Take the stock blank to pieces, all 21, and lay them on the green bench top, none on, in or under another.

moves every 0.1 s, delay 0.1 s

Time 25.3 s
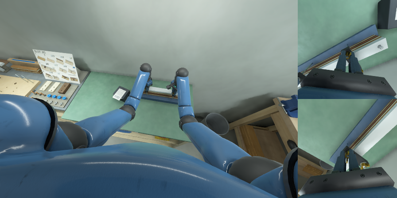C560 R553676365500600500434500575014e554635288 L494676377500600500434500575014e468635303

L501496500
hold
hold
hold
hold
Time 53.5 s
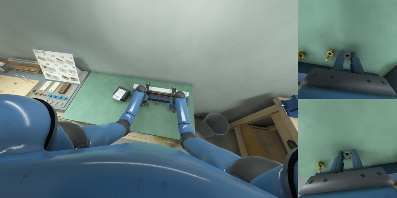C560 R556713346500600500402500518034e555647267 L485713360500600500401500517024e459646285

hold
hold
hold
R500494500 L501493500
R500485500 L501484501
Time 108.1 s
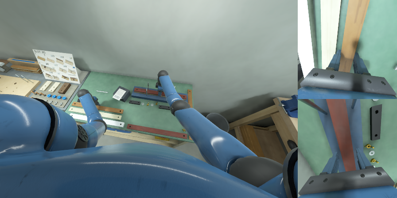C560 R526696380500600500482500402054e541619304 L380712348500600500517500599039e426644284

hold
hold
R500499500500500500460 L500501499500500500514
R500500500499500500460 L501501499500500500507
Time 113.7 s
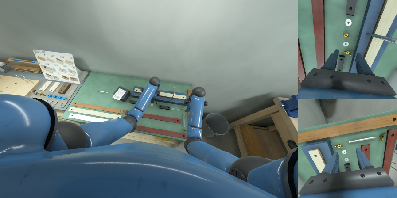C560 R581687337499600500484500401054e561648261 L512690360499600500518500598054e470642290

R551491508 L533507537
R546492507 L522506538
R536494505 L513504533
R524495503 L506502524
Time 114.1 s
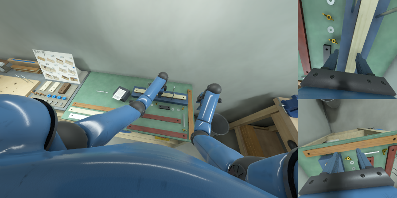C560 R601684340500600500484500401054e570644269 L524693373499600500518500598054e482627306

R512497501 L501500514
R504498500 L499499505
hold
hold
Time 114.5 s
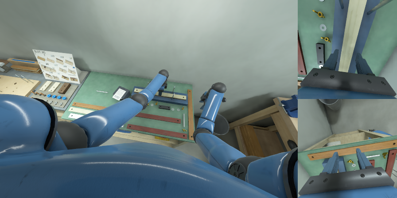C560 R608683341500600500484500401054e573643271 L526694380500600500518500598054e486619313

L500506500
L501513501
L501515500
L500513500
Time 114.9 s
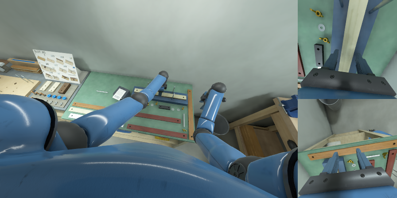C560 R608683341500600500484500401054e573643271 L526697380500600500518500598054e486617314

L499507500
L499501500
hold
L500500500500501500460
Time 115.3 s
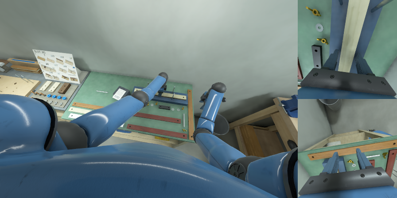C560 R608683341500600500484500401054e573643271 L526700380500600500518500598054e487615315

L500500500500501500460
L501499500500500500460
hold
hold
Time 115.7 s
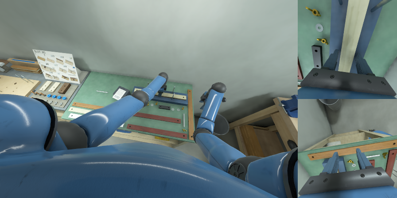C560 R608683341500600500484500401054e573643271 L526700380500600500518500598054e487615316

hold
L499500500500500500460
L499500500500500500460
hold
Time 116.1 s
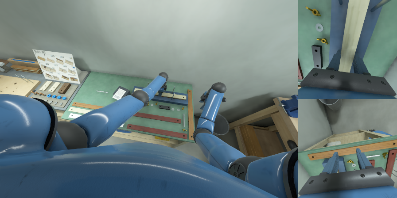C560 R608683341500600500484500401054e573643271 L526700380500600500518500598039e487615316

hold
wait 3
L500492500
L500481500
L500464500
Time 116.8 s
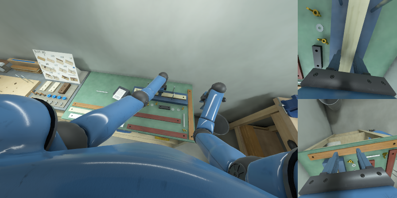C560 R608683341500600500484500401054e573643271 L526699380500600500518500598039e487616315

L500451499
L500443498
L499443497
L497455490
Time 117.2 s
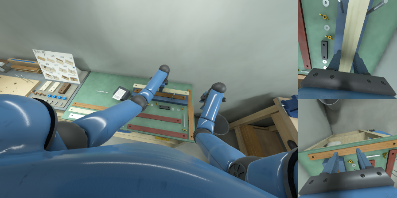C560 R608683341500600500484500401054e573643271 L526679380500600501518499598039e485621312

L493470479
L488490463500500500500
R498500499 L484507450501500500500
R490500498 L483519444502500500500
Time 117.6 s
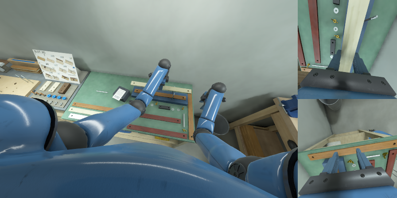C560 R608683341500600500484500401054e573642271 L523666371500600501518499598039e482628305

R480500498 L483525445503500499500
R463502498 L483529447500499500500
R448503498 L483531449496499501500
R440504500 L484534450496500501500
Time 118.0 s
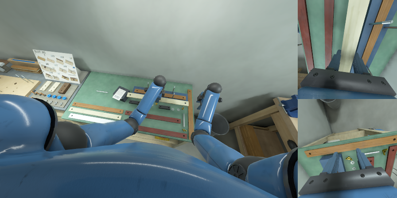C560 R598684341500600500484500401054e569644269 L516676347501600504517496598039e471644284

R438505502500501501500 L485536451
R437506504 L485538454499500500500
R437506507 L486539456
R438506511 L489538462
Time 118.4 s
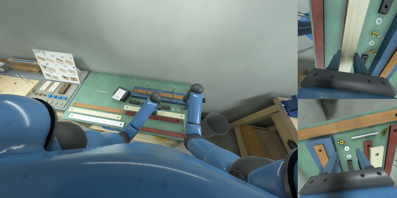C560 R571686341500600500483500401054e560647265 L509692326500600501517499598039e459651265

R439507516 L491536471
R441508523 L494528483
R445509530 L497518493
R452510539 L499509498
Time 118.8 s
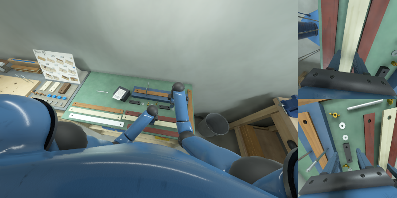C560 R544689348500600500483500401054e552645270 L505707313500600501517499598039e450652255

R460510546 L500502499
R474508546
R488506544
R495505540501501500500
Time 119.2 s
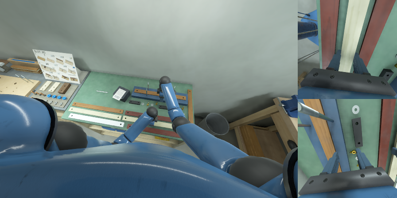C560 R527694366500600499483499402054e544634288 L505709312500600500517500598039e450652254

R500504531
R502502520
R502500510
hold
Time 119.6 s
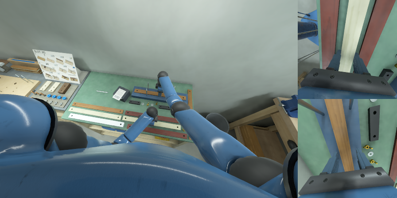C560 R526696379500600499482499402054e541620303 L505709312500600500517500598039e450652254

R501499500
hold
hold
hold
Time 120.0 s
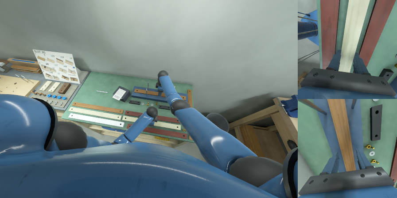C560 R526696380500600500482500402054e541619304 L505709312500600500517500598039e450652254

hold
R501500500
hold
hold
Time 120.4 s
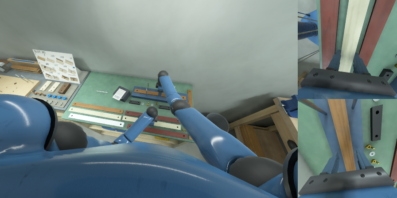C560 R526696380500600500482500402054e541619304 L505709312500600500517500598039e450652254

R499506500 L500503500
R498512500 L500506500
R498514500 L500507500
R499513501 L500507500
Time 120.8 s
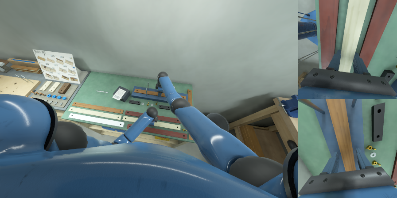C560 R526699380500600500482500402054e541617305 L505711312500600500517500598039e450652254

R499508500 L500504500
hold
hold
R501500500500499500460 L500501500500500500514
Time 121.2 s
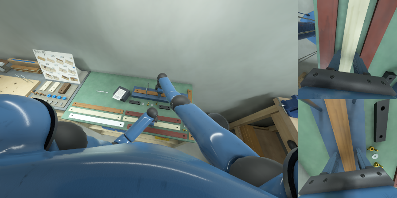C560 R525702380500600500482500402054e540614308 L505712312500600500517500599039e450652254

R501500500500499500460 L500501500500500500507
R500499500500500500460
hold
hold
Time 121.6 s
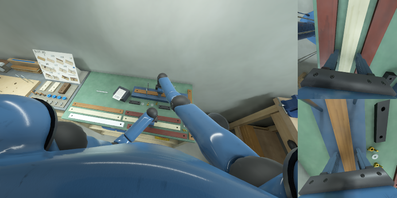C560 R526702380500600500483500402046e540614307 L505713312500600500517500599053e450652254

R500500499500500500460
hold
hold
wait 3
L500492500
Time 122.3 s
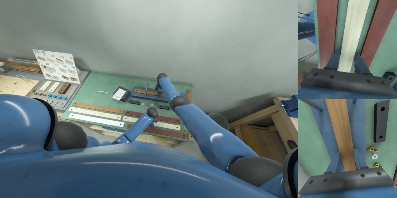C560 R526702380500600500483500402039e540614307 L505713312500600500517500598046e450652254

L497484503
L485478513
L472475523
L463476531
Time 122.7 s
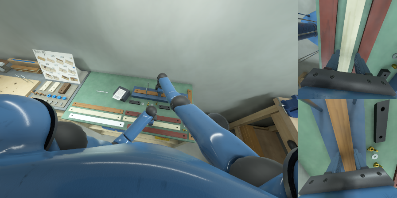C560 R525702380500600500483500402039e540614307 L502707315500600500517500598046e450652254

R500499500 L458479536
R500493501 L455481538
R500484501 L455483538
R500469500 L455485538
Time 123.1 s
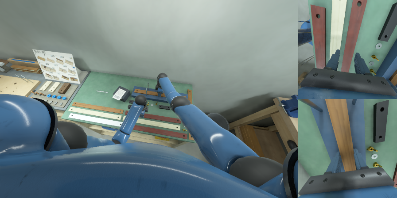C560 R526701380500600500483500402039e541615306 L484697330501600500517500599046e451652258

R500457499 L454486537
R500448500 L454486538
R499444500 L454486538
R499446498 L454487539
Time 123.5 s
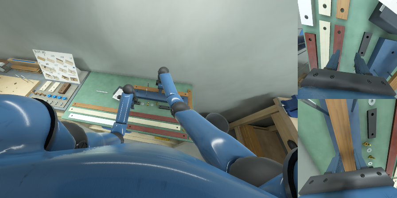C560 R526684380500600501483501402039e541621302 L464691346501600500517500599046e451651270

R497452493 L454488539
R492469480 L456489537
R486488466 L460490533
R483507457 L470492524
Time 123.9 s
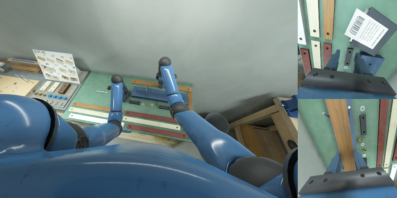C560 R524664376500600500482500402039e541623299 L444685363501600500517500599046e447646285

R482521455 L482495515
R484532456 L492497507
R485538461
R487543466
